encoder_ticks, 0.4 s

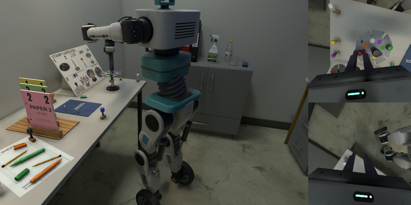R joints 97 55 -111 125 -95 75 13, 360 -218 893, 0 0 -100, -84 55 0, 32. L joints 83 7 -90 64 84 -86 -75, 533 15 893, 0 0 -100, -74 67 0, 21. Torso joints 388. Base. Camera -627 837 1313, 60 -67 -44, -74 -68 2
3156,2671,783,3471,964,2904,2201,32,2992,2125,1022,2779,3008,1069,1198,21,388,0,0,2048

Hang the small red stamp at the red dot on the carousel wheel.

3156,2671,783,3471,964,2904,2201,32,2991,2125,1022,2778,3008,1069,1197,32,388,0,0,2048
